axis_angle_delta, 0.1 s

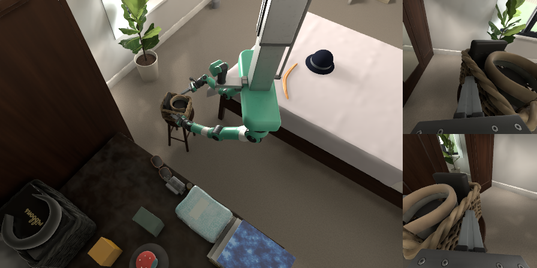R 477 -378 603, 85 31 -43, 23 -94 -24, 0. L 529 -175 602, 63 -65 -42, -61 -75 25, 0. Base. Camera 302 904 2243, 0 -49 -87, -100 -1 1

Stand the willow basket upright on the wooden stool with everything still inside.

right position: -0.1 0.0 0.0; rotation: -0.53 0.85 0.04 0.4
left position: -0.1 0.0 0.0; rotation: 0.82 0.55 0.16 0.6
base: 0.0 0.0 0.0
